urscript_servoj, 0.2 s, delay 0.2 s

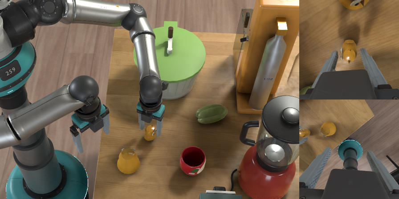R joints 97 9 -81 85 -84 101 -103, 397 52 283, 0 0 -100, 0 -100 0, 80. L joints 40 61 -53 103 67 -85 -32, 373 287 51, 1 -1 -100, -92 -40 -1, 50. Torso joints 388. Camera 995 -283 1418, -43 39 -82, 67 74 0
servoj([1.6847, 0.1603, -1.4104, 1.4808, -1.4730, 1.7577, -1.8026]) # right
rq_move(0) # right
servoj([0.6946, 1.0650, -0.9267, 1.7974, 1.1648, -1.4868, -0.5520]) # left
rq_move(96) # left
set_torso([0.388])

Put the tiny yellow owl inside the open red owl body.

servoj([0.6957, 1.0632, -0.9276, 1.7960, 1.1638, -1.4880, -0.5517]) # left
rq_move(115) # left
